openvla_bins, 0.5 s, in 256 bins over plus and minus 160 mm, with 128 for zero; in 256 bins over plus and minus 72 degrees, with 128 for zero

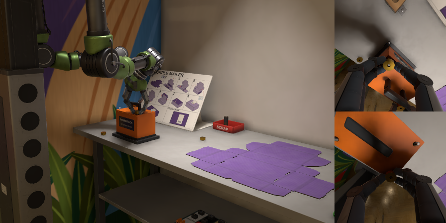R -131 -6 1552, 0 97 22, 100 2 -8, 16, tips 0 -17 145, 12 16 146, -12 16 147. L -157 -37 1695, -1 97 22, 99 4 -12, 15, tips 0 16 144, 12 -17 146, -12 -16 146. Base. Camera 1285, 1 -98 -22

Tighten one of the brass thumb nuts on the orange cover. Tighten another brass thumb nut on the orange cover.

129 128 129 127 214 148 2 128 129 127 128 128 128 128 128 127 127 128 127 127 214 147 1 128 128 128 128 129 128 128 128 128 128 128 128
